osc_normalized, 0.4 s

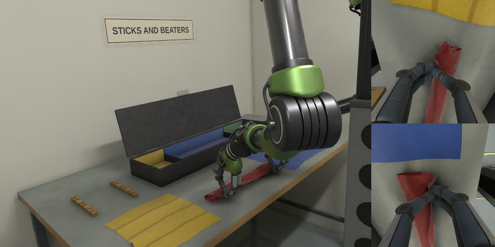R 289 -157 824, 18 0 -98, -98 0 -18, 0, tips 0 -4 146, 12 3 147, -12 3 147. L 304 125 829, 18 0 -98, 98 0 18, 0, tips 0 3 145, 12 -5 147, -12 -5 147. Base. Camera -289 822 1295, 72 -65 -24, -68 -73 -8

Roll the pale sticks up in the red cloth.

[-0.020, 0.000, -0.003, -0.005, 0.057, 0.001, 0.81, 0.000, -0.260, 0.118, 0.000, 0.223, 0.081, 0.000, 0.227, 0.083, -0.014, 0.002, -0.002, 0.005, 0.071, -0.002, 0.80, 0.000, 0.264, 0.118, 0.000, -0.213, 0.079, 0.000, -0.209, 0.077, 0.000, 0.000, 0.000]
